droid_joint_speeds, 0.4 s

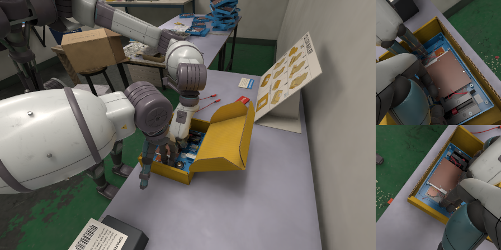R joints 107 46 -92 103 85 -76 -33, 668 -195 70, -1 -50 -87, 1 87 -50, 119, tips 21 -12 152, 30 129 154, 6 129 155. L joints 86 27 -68 94 72 -82 -31, 683 -9 28, 0 32 -95, 1 95 32, 8, tips 24 -38 133, 26 -79 136, 8 -54 93. Torso joints 430. Base. Camera 878 -413 533, -29 66 -70, 93 36 -5

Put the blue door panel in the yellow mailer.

[0.00, 0.00, 0.00, 0.00, 0.00, 0.00, 0.00, 0.00, 0.000, 0.000, 0.000, 0.000, 0.000, 0.000, 0.000, 0.000, 0.000, -0.01, 0.03, 0.02, 0.02, 0.01, 0.00, -0.02, 0.93, 0.000, 0.000, 0.000, 0.000, 0.003, -0.001, 0.000, 0.000, 0.000, 0.000, 0.000, 0.000, 0.000]
